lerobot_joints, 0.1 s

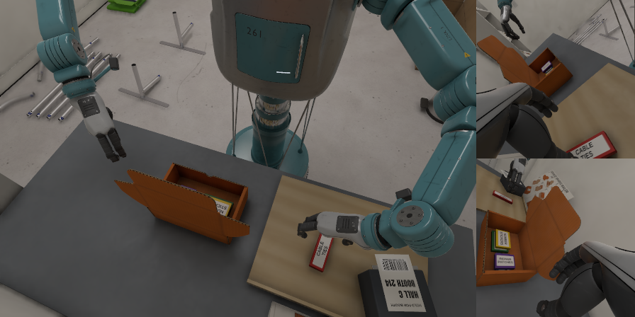R joints 115 63 -119 103 -77 32 167, 537 -260 963, 7 7 -100, 71 70 10, 40, tips 15 19 124, 21 74 125, 4 74 125. L joints 80 45 -81 63 117 -70 -78, 553 267 871, 0 0 -100, -5 100 0, 77, tips 15 0 124, 21 -93 126, 4 -93 126. Torso joints 288. Base. Camera 784 156 1499, -49 -20 -85, -34 94 -3
{"right_j1.pos": 114.7, "right_j2.pos": 62.8, "right_j3.pos": -119.0, "right_j4.pos": 102.6, "right_j5.pos": -76.6, "right_j6.pos": 32.5, "right_j7.pos": 167.2, "right_grip.pos": 41, "right_thumb_x.pos": 14.8, "right_thumb_y.pos": 19.4, "right_thumb_z.pos": 124.1, "right_index_x.pos": 21.2, "right_index_y.pos": 74.0, "right_index_z.pos": 125.4, "right_middle_x.pos": 3.9, "right_middle_y.pos": 74.5, "right_middle_z.pos": 125.3, "left_j1.pos": 79.7, "left_j2.pos": 44.7, "left_j3.pos": -81.1, "left_j4.pos": 63.4, "left_j5.pos": 117.1, "left_j6.pos": -69.6, "left_j7.pos": -78.4, "left_grip.pos": 81, "left_thumb_x.pos": 15.1, "left_thumb_y.pos": -0.4, "left_thumb_z.pos": 124.5, "left_index_x.pos": 20.8, "left_index_y.pos": -92.8, "left_index_z.pos": 125.5, "left_middle_x.pos": 4.0, "left_middle_y.pos": -92.8, "left_middle_z.pos": 125.6, "t1.pos": 288.0, "forward.pos": 0.0, "left.pos": 0.0, "turn_left.pos": 0.0}

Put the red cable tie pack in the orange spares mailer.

{"right_j1.pos": 114.7, "right_j2.pos": 62.8, "right_j3.pos": -119.0, "right_j4.pos": 102.6, "right_j5.pos": -76.5, "right_j6.pos": 32.5, "right_j7.pos": 167.1, "right_grip.pos": 42, "right_thumb_x.pos": 15.0, "right_thumb_y.pos": 19.5, "right_thumb_z.pos": 124.2, "right_index_x.pos": 21.2, "right_index_y.pos": 74.0, "right_index_z.pos": 125.3, "right_middle_x.pos": 3.9, "right_middle_y.pos": 74.5, "right_middle_z.pos": 125.3, "left_j1.pos": 80.5, "left_j2.pos": 40.6, "left_j3.pos": -80.3, "left_j4.pos": 53.8, "left_j5.pos": 117.6, "left_j6.pos": -78.1, "left_j7.pos": -90.3, "left_grip.pos": 81, "left_thumb_x.pos": 15.1, "left_thumb_y.pos": -0.9, "left_thumb_z.pos": 124.4, "left_index_x.pos": 20.7, "left_index_y.pos": -92.9, "left_index_z.pos": 125.5, "left_middle_x.pos": 4.0, "left_middle_y.pos": -93.0, "left_middle_z.pos": 125.6, "t1.pos": 288.0, "forward.pos": 0.0, "left.pos": 0.0, "turn_left.pos": 0.0}
